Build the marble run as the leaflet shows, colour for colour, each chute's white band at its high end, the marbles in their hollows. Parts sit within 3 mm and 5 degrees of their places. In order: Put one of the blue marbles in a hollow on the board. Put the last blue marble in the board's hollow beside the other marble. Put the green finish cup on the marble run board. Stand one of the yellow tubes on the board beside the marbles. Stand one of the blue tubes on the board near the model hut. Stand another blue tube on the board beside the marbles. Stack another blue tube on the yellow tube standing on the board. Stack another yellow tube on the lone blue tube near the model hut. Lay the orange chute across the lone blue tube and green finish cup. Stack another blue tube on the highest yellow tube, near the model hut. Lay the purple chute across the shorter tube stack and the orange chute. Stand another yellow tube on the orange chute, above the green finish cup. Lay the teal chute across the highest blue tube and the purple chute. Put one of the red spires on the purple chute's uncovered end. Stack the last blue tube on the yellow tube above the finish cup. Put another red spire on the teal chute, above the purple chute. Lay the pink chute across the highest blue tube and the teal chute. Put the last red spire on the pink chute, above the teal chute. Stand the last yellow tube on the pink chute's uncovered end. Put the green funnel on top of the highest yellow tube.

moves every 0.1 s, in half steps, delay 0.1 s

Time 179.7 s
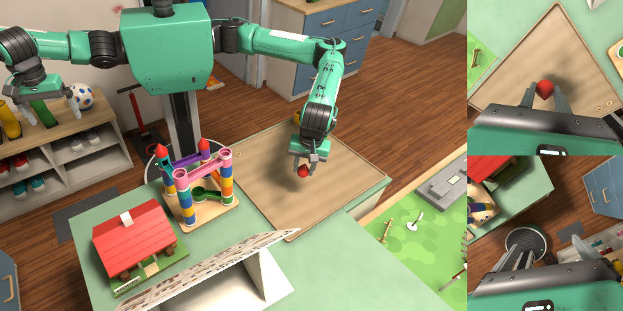C546 R367627414500600500402500478110e290588464 L543667398500600500405500532037e576615484

L402410473500494500500
L402410473500494500500
L403412471500494500500
L403412471500494500500e431456439
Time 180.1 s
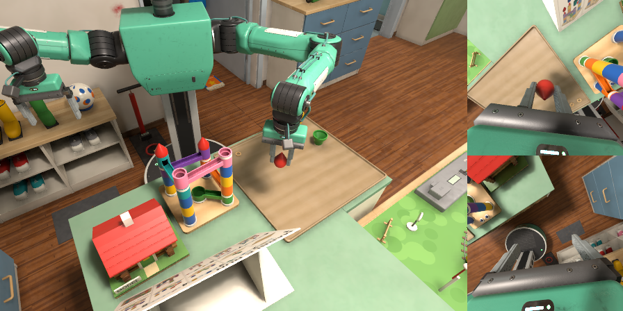C546 R367627414500600500402500478110e290587464 L522648392501600500404501528037e565605472

L401414472500494500500e427454443
L394422472498494501500e421456445
L390432470498494501500e411460445
L383448468500494500500e401466445
